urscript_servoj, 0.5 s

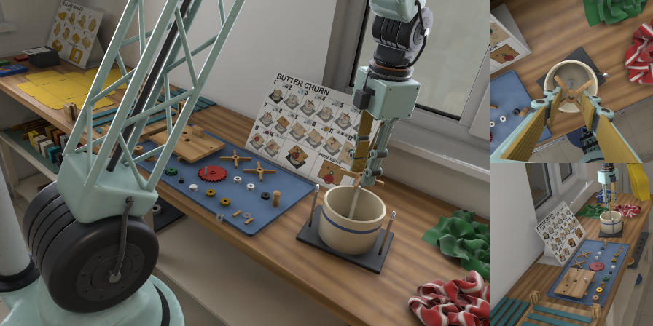R joints 11 25 117 0 38 24, 659 -123 221, 0 0 -100, -57 -82 1, 41. Torso joints 167. Base. Camera -148 -395 716, 67 53 -53, 65 -76 7
servoj([0.1901, 0.4409, 2.0420, -0.0076, 0.6611, 0.4187])
rq_move(195)
set_torso([0.167])
set_base([0.000, 0.000, 0.0000])

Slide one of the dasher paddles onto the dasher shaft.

servoj([0.1916, 0.4667, 2.0618, -0.0060, 0.6121, 0.4157])
rq_move(208)
